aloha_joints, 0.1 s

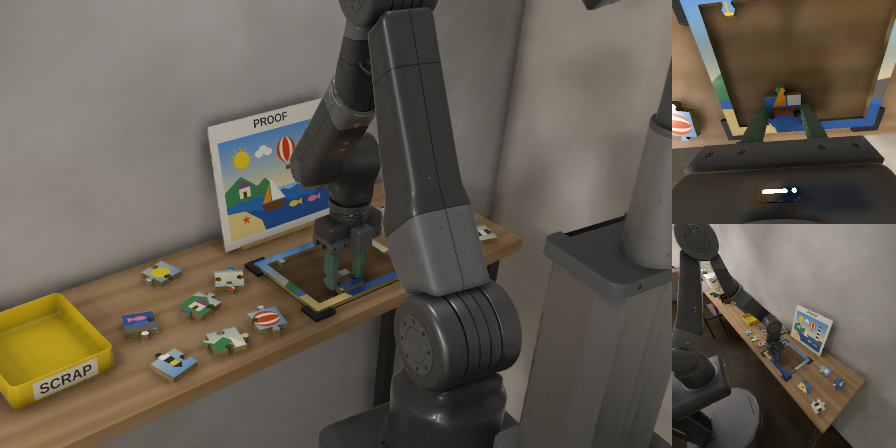R joints 4 38 106 0 36 -13, 455 -92 23, 0 0 -100, 15 -99 0, 47. Torso joints 418. Base. Camera -574 586 822, 73 -47 -49, -51 -86 5
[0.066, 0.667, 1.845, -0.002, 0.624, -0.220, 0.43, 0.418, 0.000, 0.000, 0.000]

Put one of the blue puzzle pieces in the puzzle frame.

[0.066, 0.668, 1.846, -0.001, 0.623, -0.220, 0.52, 0.418, 0.000, 0.000, 0.000]
